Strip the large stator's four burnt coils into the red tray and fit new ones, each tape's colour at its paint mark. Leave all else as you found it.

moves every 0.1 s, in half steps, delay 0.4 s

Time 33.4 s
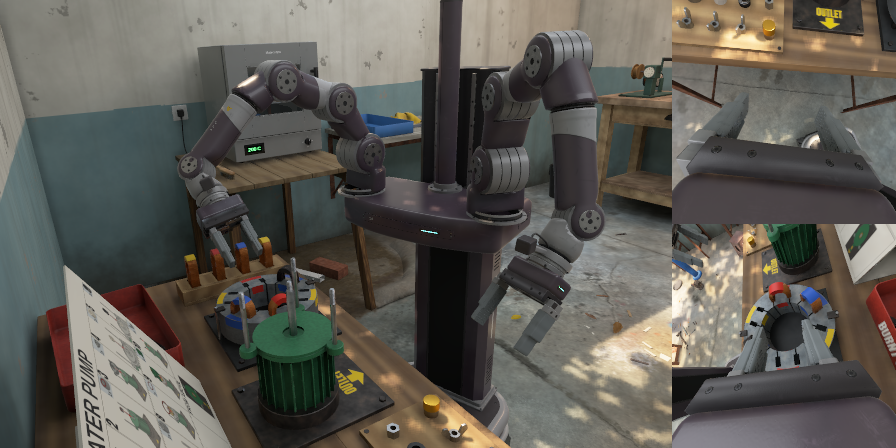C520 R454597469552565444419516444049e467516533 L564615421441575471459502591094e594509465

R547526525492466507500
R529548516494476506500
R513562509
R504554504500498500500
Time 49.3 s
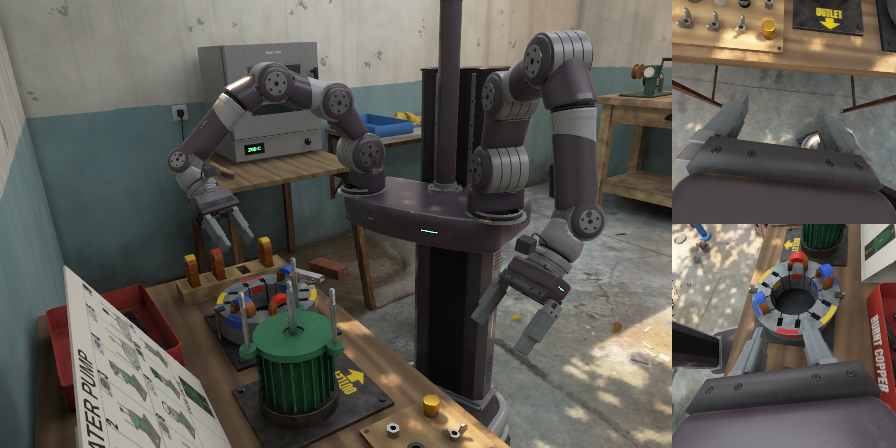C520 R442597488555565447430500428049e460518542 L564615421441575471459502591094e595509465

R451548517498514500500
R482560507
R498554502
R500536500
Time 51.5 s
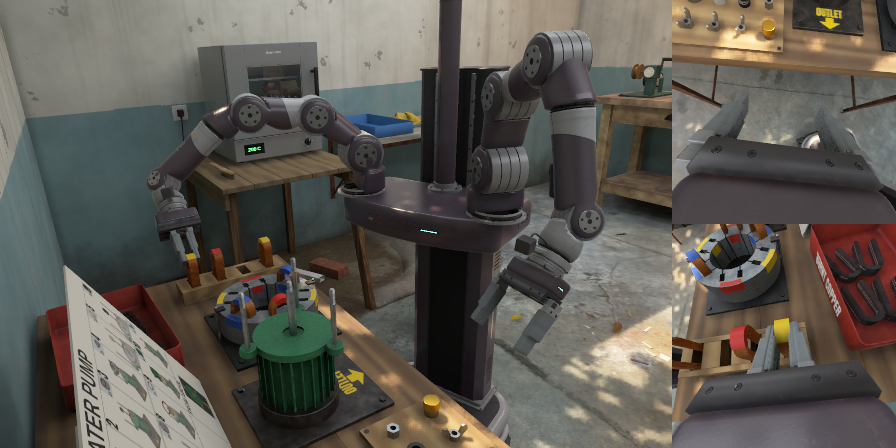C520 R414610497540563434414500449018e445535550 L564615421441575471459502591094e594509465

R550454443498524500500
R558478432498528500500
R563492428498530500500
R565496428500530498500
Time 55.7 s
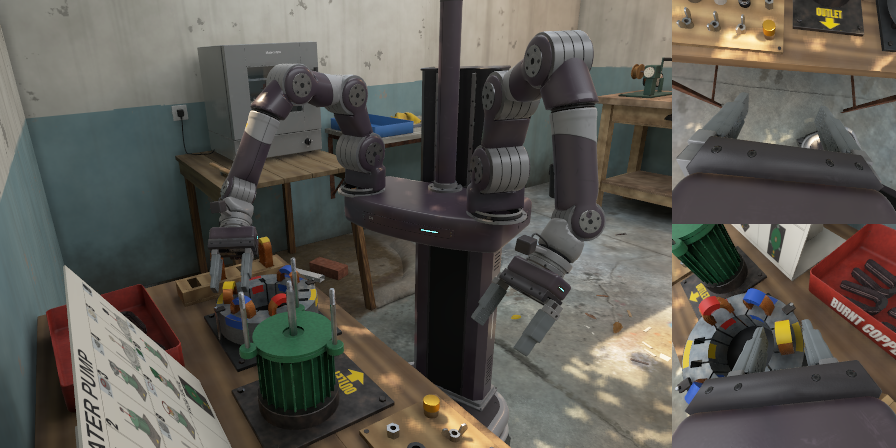C520 R444610462501563423400500499049e474517533 L564615421441575471459502591094e595509465

R517498607504472500500
R517500609504472498500
R519500609504470498500
R519500609504470500500
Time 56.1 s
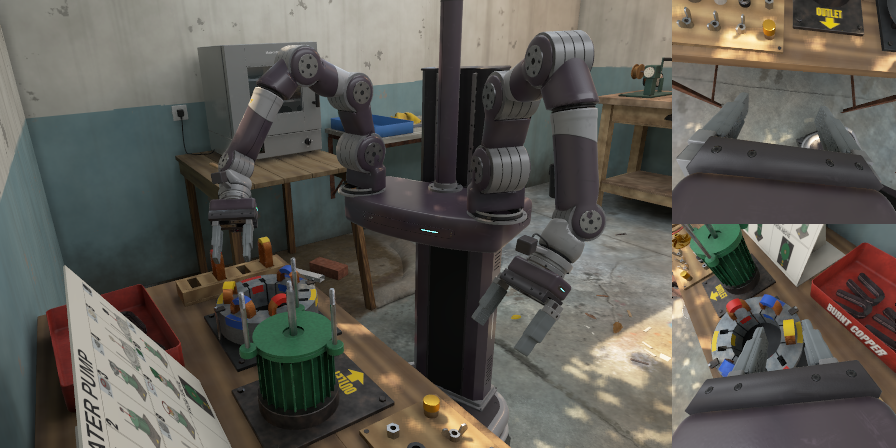C520 R445597471507564423400499491049e478508542 L564615421441575472459502591094e595509465

R517500611504472500500
R517510607504472500500
R516526595504474500500
R512542569502482500500
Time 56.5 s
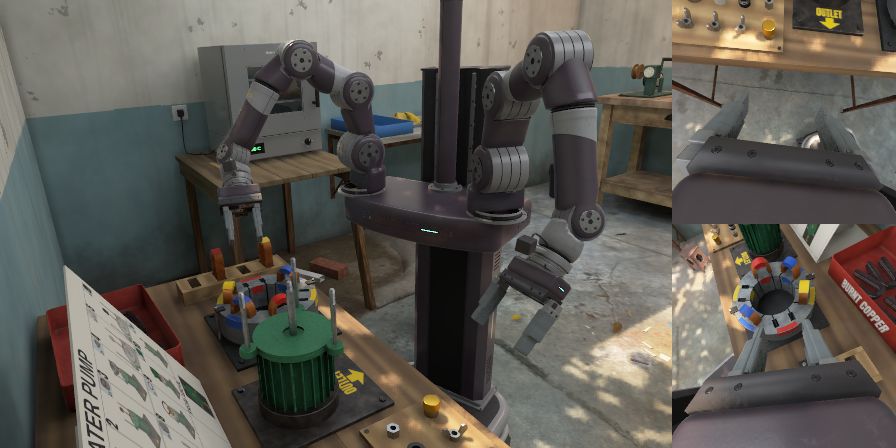C520 R449597494522565427404500470049e476505552 L564615421441575472459502591094e594509465

R506558534502490498500
R503558512
R502544502
R502526502
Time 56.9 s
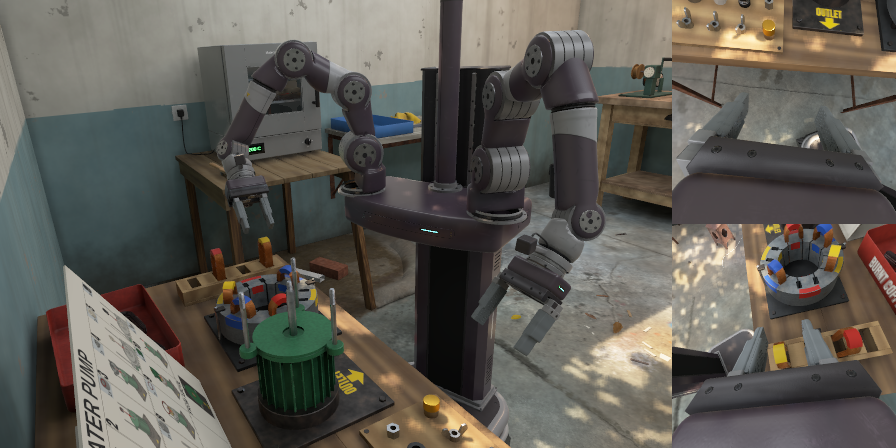C520 R452599516535567434412499452049e473506561 L564615421441575471459502591094e595509465

hold
hold
hold
hold
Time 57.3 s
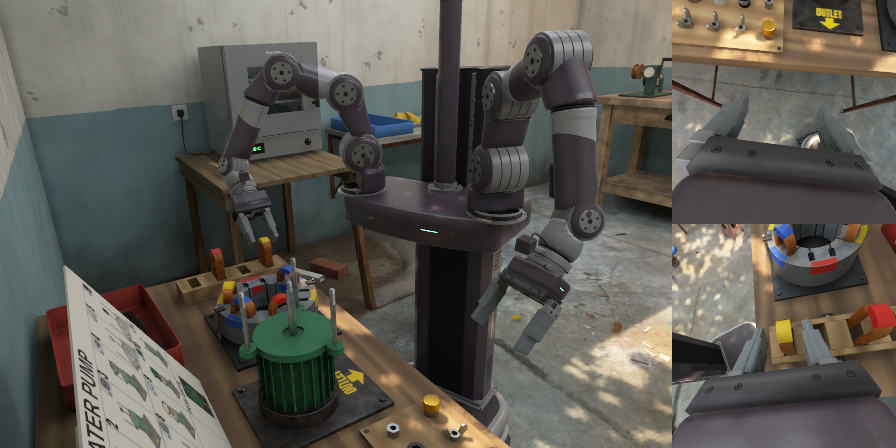C520 R453610520539566436414501449049e466513562 L564615421441575471459502591094e594509465

hold
R502500498500500500460
R502500498500500500460
R502500500500500500460
R500500500500500500482
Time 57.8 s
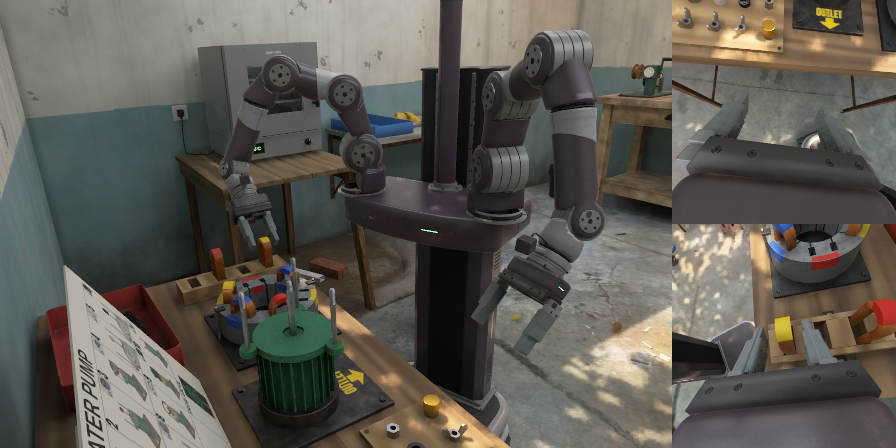C520 R453612520539567436414500449049e465514562 L564615421441575471459502591094e594509465

hold
R502496502
R502482502
R502460500
R502434500
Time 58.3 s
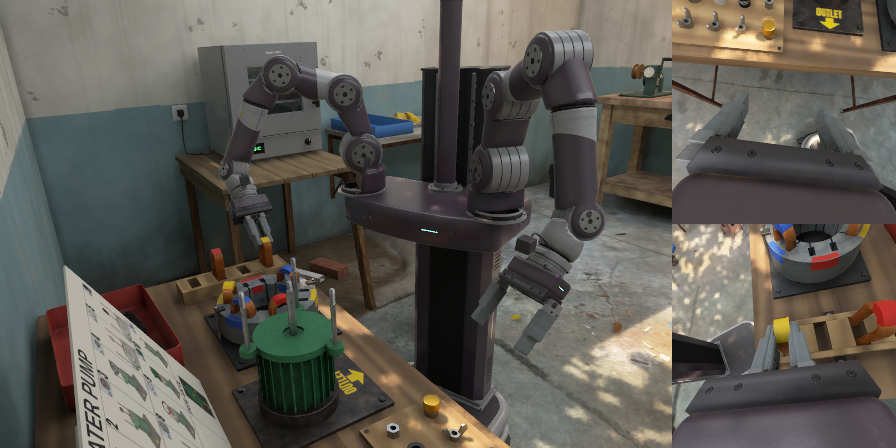C520 R453612520539567436414501449018e465514561 L564615421441575471459502591094e594509465

R502412500
R507404488498504500500
R514408473498508500500
R527432446498514500500
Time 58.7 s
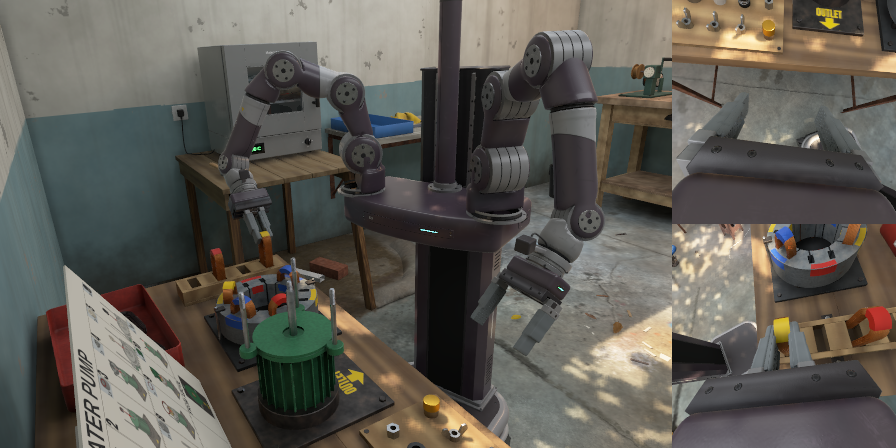C520 R453607520538567437414501449018e467511561 L564615421441575471459502591094e594509465

R539458422498518500500
R544480411498522500500
R544492409498524500500
R546498409498526498500
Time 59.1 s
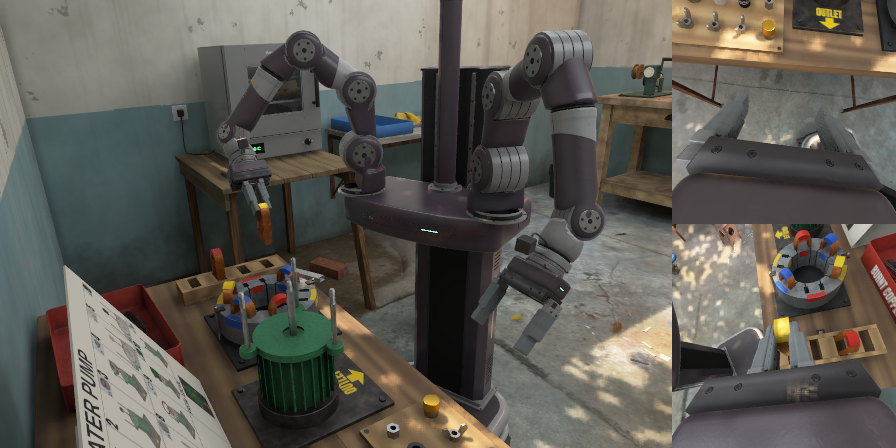C520 R454589517536567435412500452018e480500562 L564615421441575471459502591094e594509465

R546498407498526498500
R546498407498526500500
R546498411498526500500
R546498411498524500500
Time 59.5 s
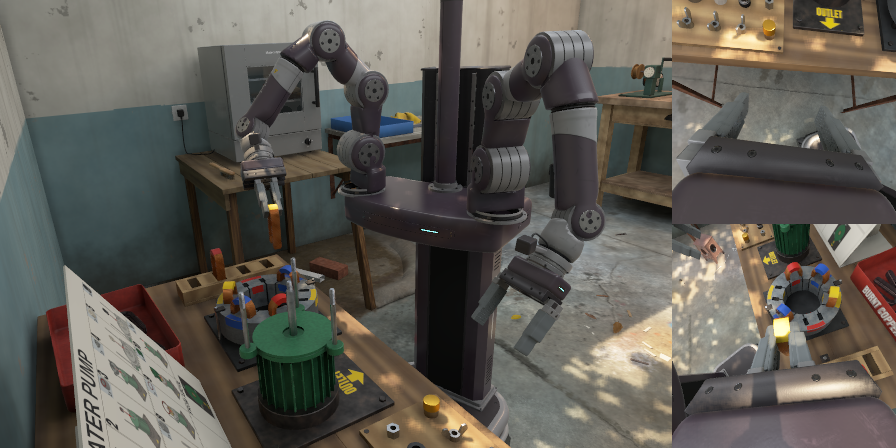C520 R463584498525567431406500466018e493496558 L564615421441575471459502591094e594509465

R543504415498524500500
R534526436498518498500
R520546461498512498500
R507546484
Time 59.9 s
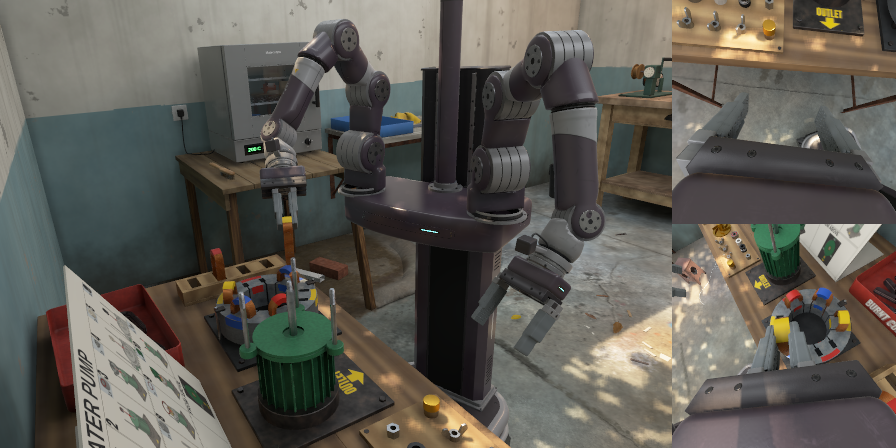C520 R474585475510567427401500487018e500496554 L564615421441575471459502591094e594509465

R502534498
R500518504
hold
hold
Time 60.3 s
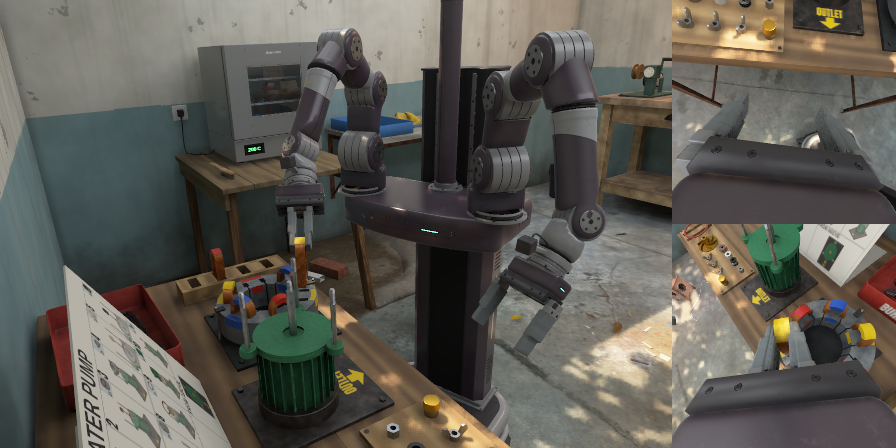C520 R480592463501567426400501499018e502501547 L564616421441575471459502591094e594509465

hold
hold
R498500502
R498504502
R498508504e495504492
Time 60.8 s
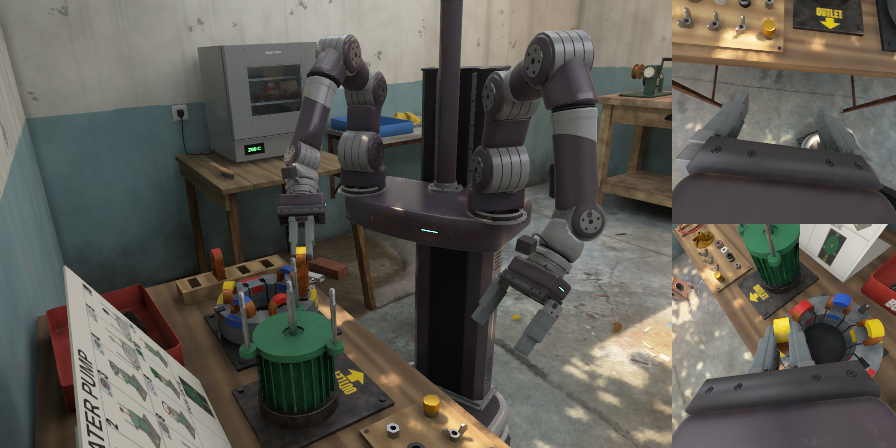C520 R481595463501567426400500499018e502504545 L564615421441575471459502591094e594509465

R500514504e493504488
R500522502e491508483
R500528502e489514481
R500536502e487520477
R500544504
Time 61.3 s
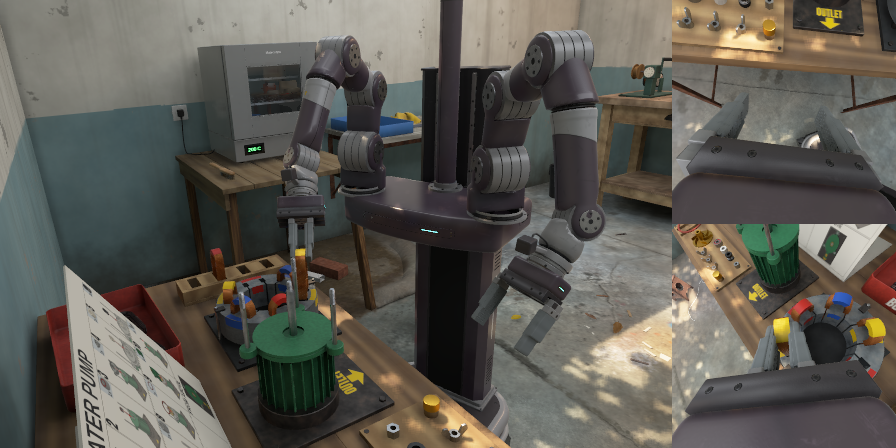C520 R480597463501567426400500499018e501505544 L564615421441575471459502591094e595509465

R500544504
R500536502
R502526504
R502516504
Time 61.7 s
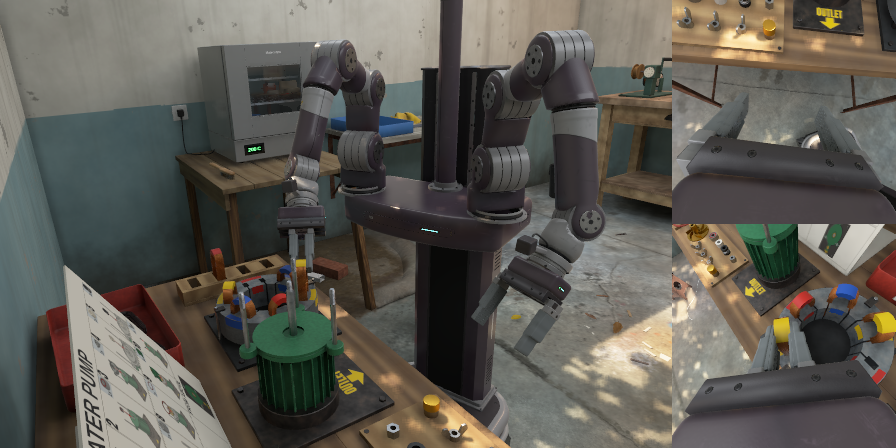C520 R480603462501567426400500499018e498508540 L564616421441575471459502591094e595509465

R500506502
hold
hold
R500506502502500500531
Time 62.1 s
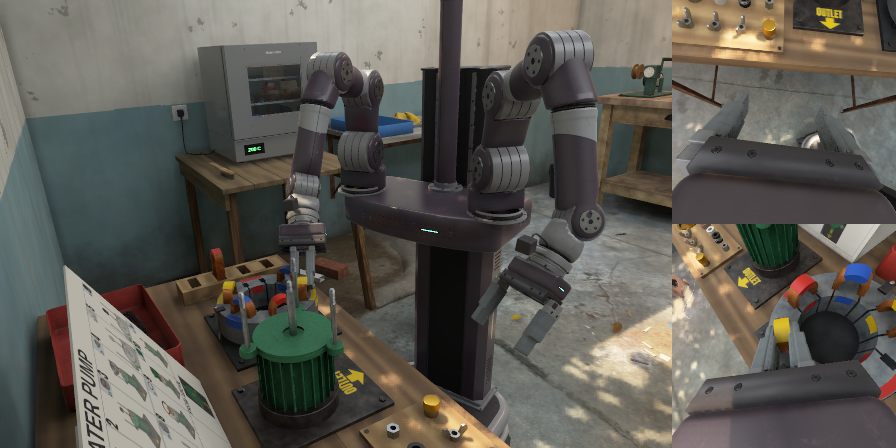C520 R480612463501567426400500499018e496514536 L564615421441575471459502591094e594509465

hold
hold
hold
R500496500
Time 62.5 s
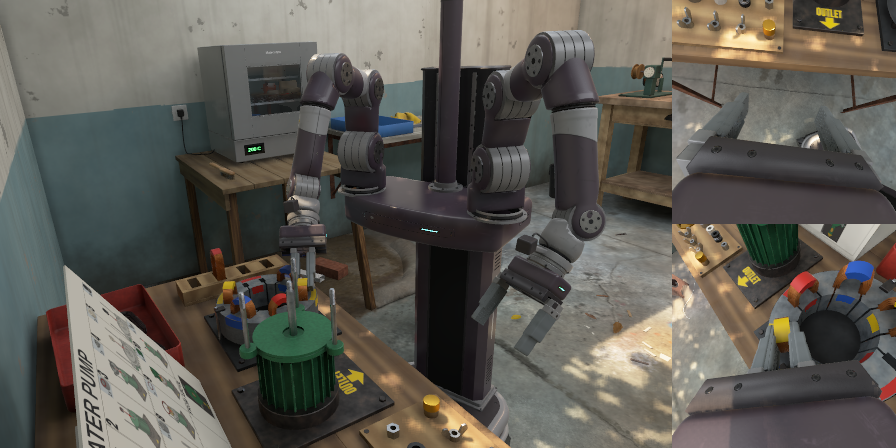C520 R480612463501567425400500499018e496514536 L564615421441575471459502591094e594509465

R500480500
R498458502
R491434509498498500500
R481424519498494500500
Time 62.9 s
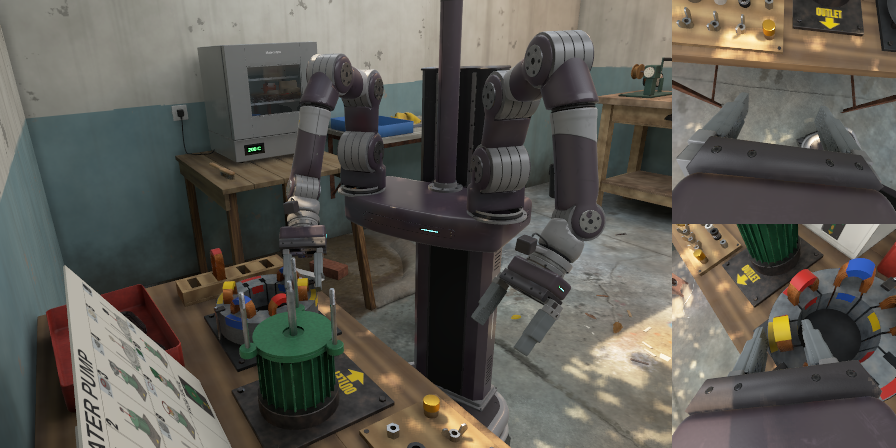C520 R480613463501567426400500499049e496514536 L564615421441575471459502591094e594509465

R456446537500488502500
R430476554500480502500
R420492563500478500500
R418500567500476498500
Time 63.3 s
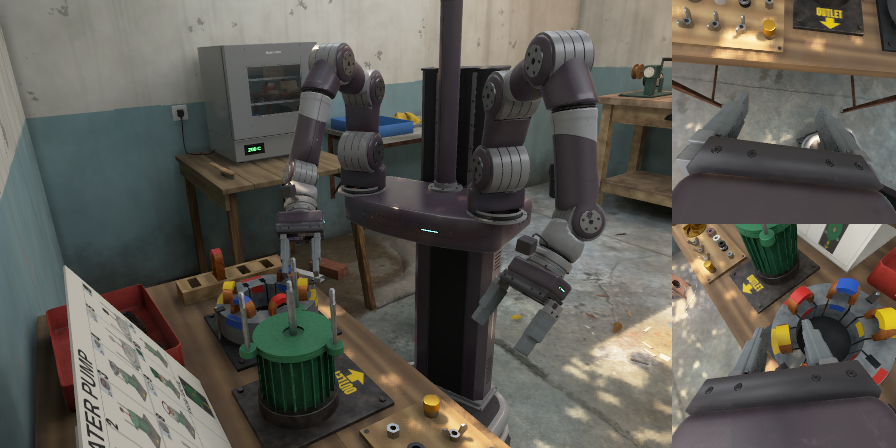C520 R479603464502566425400500497049e498508540 L564615421441575471459502591094e594509465

R418500567500476500500
R420500567500478500500
R420500569500478500500
R420500569500476500500
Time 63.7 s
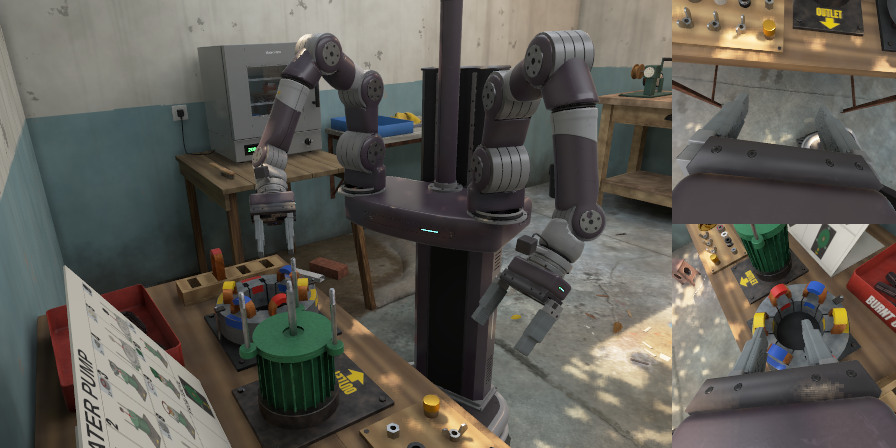C520 R465597475512566426401500483049e490503544 L564615421441575471459502591094e595509465

R420500567500476500500
R420502567500478500500
R428516564500480500500
R438532554500482500500
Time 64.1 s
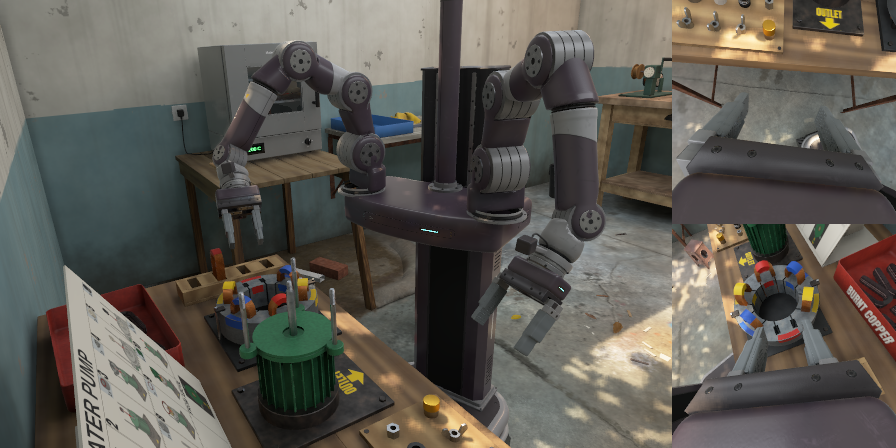C520 R449597487524566428405500469049e475506548 L564615421441575471459502591094e595509465

R462548534
R487560515500496500500
R500552504
R502534500
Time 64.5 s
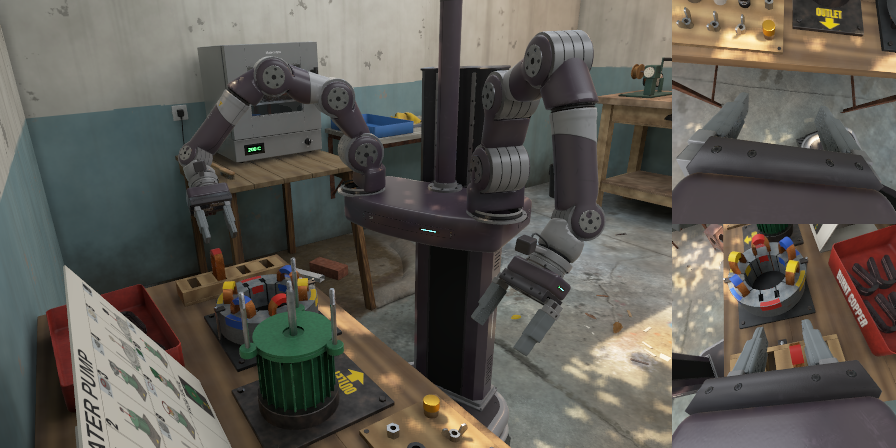C520 R432598501536565433412500453049e461514553 L564615421441575471459502591094e595509465

R500516502
R502504502
hold
hold
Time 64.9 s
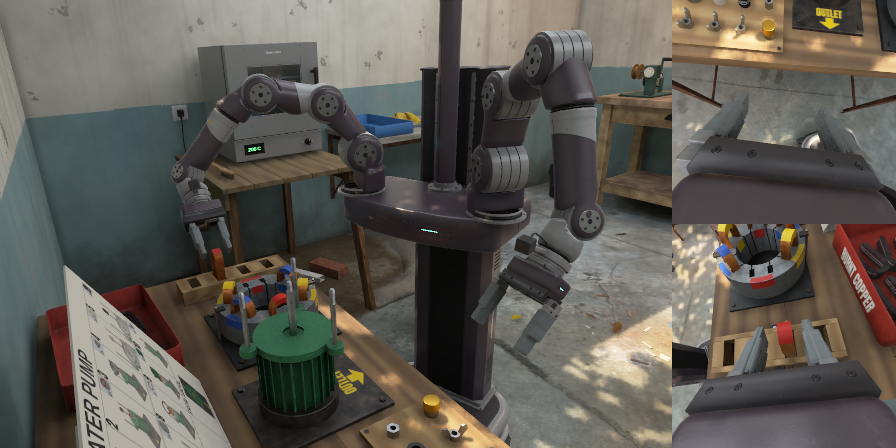C520 R427610505540565435414501448049e453524553 L564615421441575471459502591094e595509465

hold
R500502500500500502460
R500504500500500502460
R500502500500500500460
R502500502500500500482
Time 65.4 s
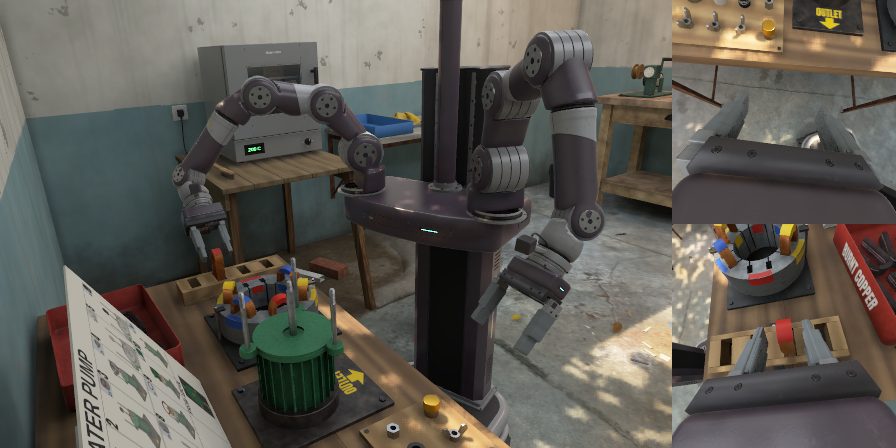C520 R427611505539565435414500449049e452525553 L564615421441575471459502591094e595509465

hold
R502496502
R502482502
R502458500
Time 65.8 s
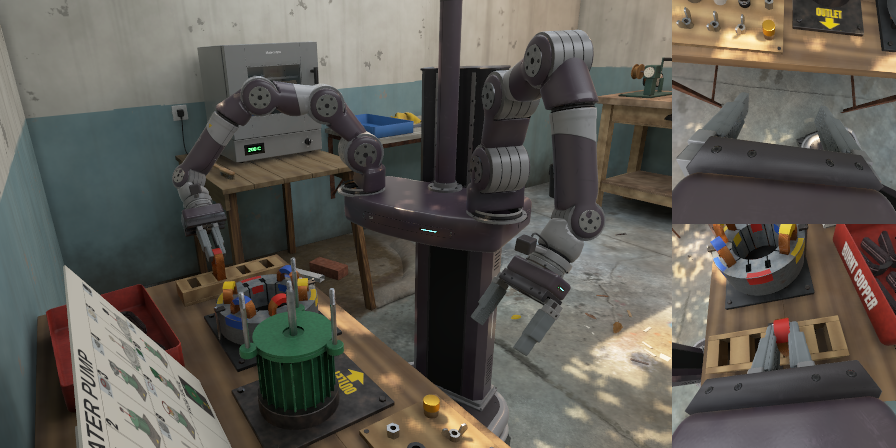C520 R427612505539565435414500449018e452526553 L564615421441575471459502591094e594509465

R502430500500502500500
R504410498502506500500
R511420491506518502500
R517442481508528504500
R521466477510534505500
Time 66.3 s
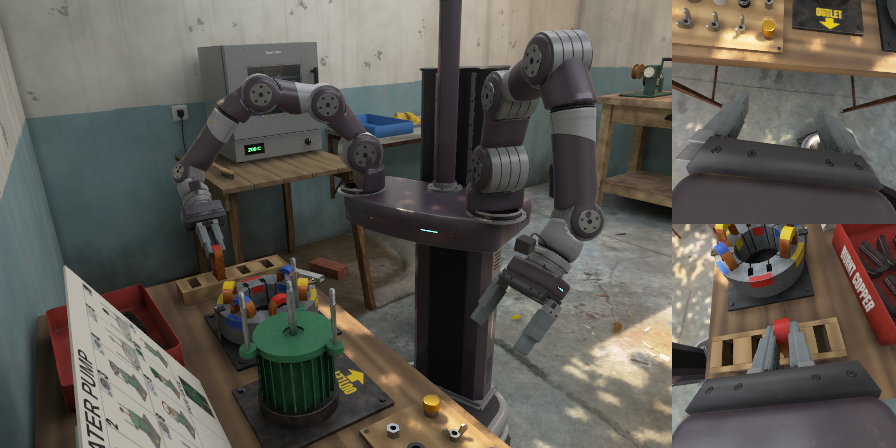C520 R427608505539565435414500449018e453523553 L564615421441575471459502591094e595509465

R521482479512534503500
R519492479510534501500
R519496479510536503500
R521498481510536503500
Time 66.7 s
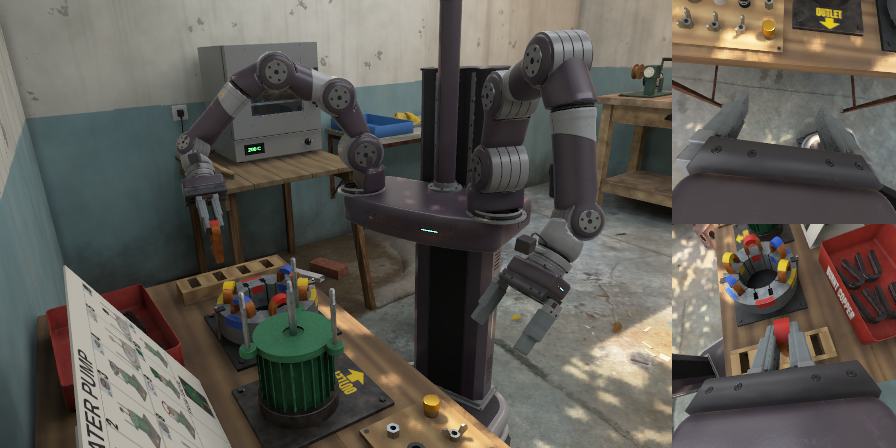C520 R429593502529569433408500460018e464510554 L564615421441575471459502591094e595509465

R523498483510534501500
R521498481510534499500
R521498481508536499500
R523498481506536498500
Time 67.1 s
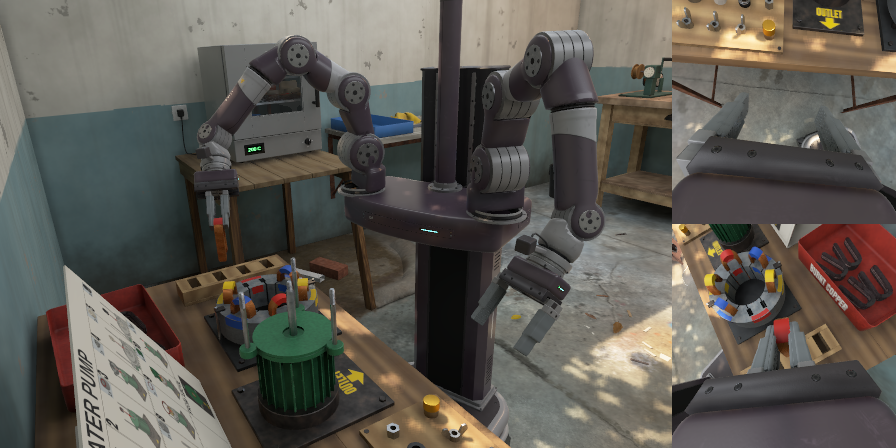C520 R433591497509575434401500486018e477502553 L564615421441575471459502591094e594509465

R523498481506536498500
R523498481506536498500
R523498481504536496500
R523498481502536496500
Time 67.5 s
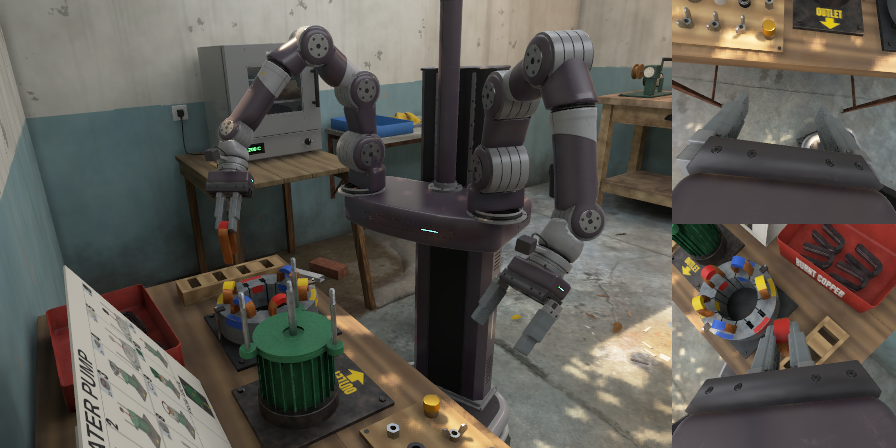C520 R437592493494580440400500510018e486498552 L564615421441575471459502591094e594509465

R523498481502536498500
R521498483500532500500
R519498483498528500500
R519498485496528500500
